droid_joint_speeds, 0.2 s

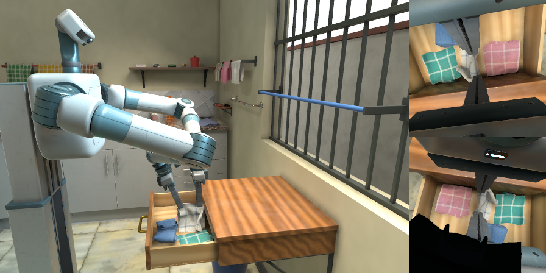R joints 73 8 -115 121 42 -88 122, 435 23 810, 36 0 -93, 0 -100 0, 3. L joints 80 17 -112 103 70 -69 -88, 522 24 808, 5 0 -100, 0 100 0, 2. Torso joints 771. Base. Camera 378 -1049 1372, 15 96 -23, 99 -16 -1

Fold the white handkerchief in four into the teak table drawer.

[0.16, 0.17, 0.09, 0.31, 0.13, -0.10, 0.02, 1.00, 0.13, -0.12, 0.11, 0.04, 0.17, -0.13, 0.08, 0.96, 0.002, 0.000, 0.000, 0.00]
